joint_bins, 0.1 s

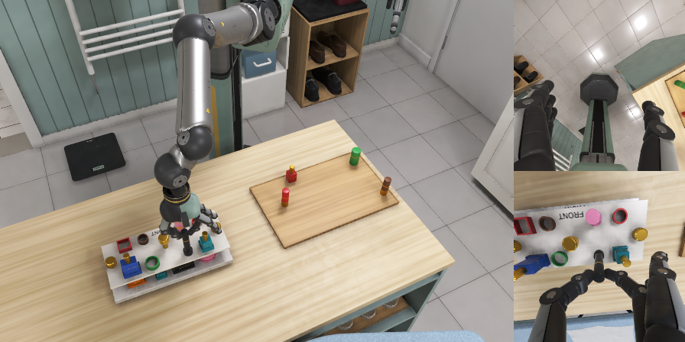R joints 26 121 -79 61 -59 48 11, 52 -849 158, 0 1 -100, 81 58 0, 11, tips 0 -16 144, 23 84 143, 0 13 146, -23 79 145. L joints 143 10 -118 97 -67 49 -96, 484 29 315, 0 0 -100, 0 -100 0, 126, tips 0 76 145, 23 -74 147, 0 -74 147, -23 -74 147. Torso joints 725. Base. Camera 378 -1441 1122, -16 65 -75, 97 24 0

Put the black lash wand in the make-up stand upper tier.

129 127 127 128 128 127 128 0 128 128 128 128 128 128 128 128 128 128 128 128 128 128 128 128 128 128 128 255 128 128 128 128 128 128 128 128 128 128 128 128 128 128 128 128
